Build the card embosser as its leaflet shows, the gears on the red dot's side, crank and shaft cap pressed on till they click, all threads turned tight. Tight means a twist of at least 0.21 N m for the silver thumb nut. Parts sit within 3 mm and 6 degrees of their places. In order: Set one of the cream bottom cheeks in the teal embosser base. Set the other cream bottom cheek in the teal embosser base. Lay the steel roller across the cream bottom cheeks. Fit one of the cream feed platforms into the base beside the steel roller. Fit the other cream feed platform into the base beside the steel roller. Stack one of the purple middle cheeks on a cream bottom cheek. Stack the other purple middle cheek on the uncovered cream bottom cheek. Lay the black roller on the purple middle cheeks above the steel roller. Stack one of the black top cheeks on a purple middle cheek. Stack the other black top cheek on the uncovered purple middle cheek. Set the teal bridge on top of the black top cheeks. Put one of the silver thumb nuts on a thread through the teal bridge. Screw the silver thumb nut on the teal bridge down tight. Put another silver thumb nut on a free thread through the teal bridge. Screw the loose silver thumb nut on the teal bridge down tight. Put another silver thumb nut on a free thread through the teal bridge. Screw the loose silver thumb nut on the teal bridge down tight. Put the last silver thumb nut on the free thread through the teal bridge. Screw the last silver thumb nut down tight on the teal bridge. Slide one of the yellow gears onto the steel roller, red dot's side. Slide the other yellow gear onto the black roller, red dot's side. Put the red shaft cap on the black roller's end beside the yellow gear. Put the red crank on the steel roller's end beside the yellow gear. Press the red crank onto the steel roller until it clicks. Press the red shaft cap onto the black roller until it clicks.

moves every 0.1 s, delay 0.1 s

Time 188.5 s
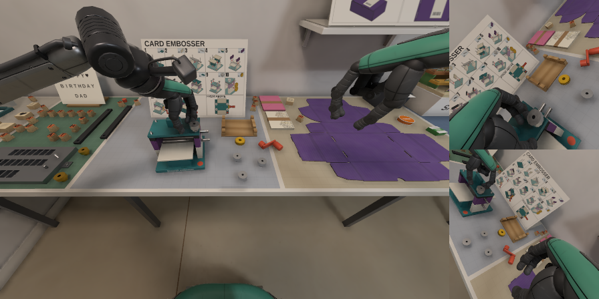C546 R556536307500600500453500588024t515527625i523566626m506567626r490541566l479539559e624524235 L473556332500600500464500407030t515475624i523429626m506432625r490461564l478460558e389528272 E500532

L516500493r500499501
L516500492i500505499l501501501
L515500493i500506499
L513500490i500505499
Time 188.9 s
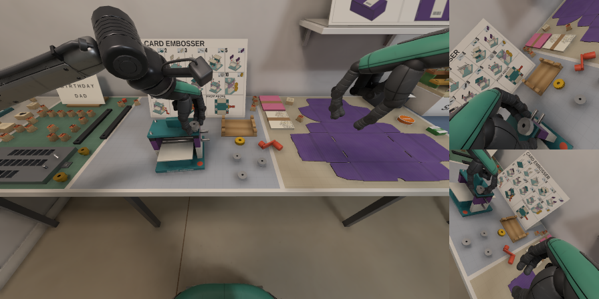C546 R556536307500600500453500588024t515527625i523566626m506567626r490541566l479539559e624524235 L479556330500600500464500407031t515475624i524431625m506428626r490460566l479461559e392528275 E500532

L511500490i500501500m500505499
L509499503i500499501m500506499
L506500517i500498501m500508499
L499500518m500504499
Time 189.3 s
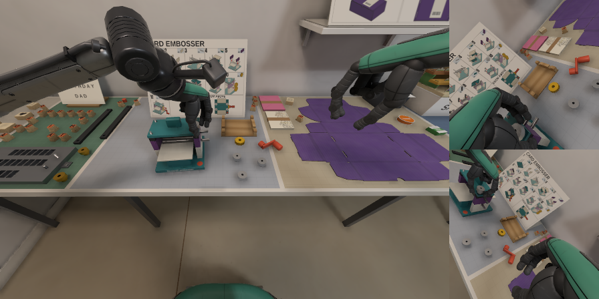C546 R556535308500600500453500588024t515527625i523566626m506567626r490541566l479539559e624524235 L483556330500600500464500407028t515475624i524433626m506432625r490460566l479461560e395528278 E500532

L493500510m500499500
L488499504
L486499503t498499500
L485500506t495498499
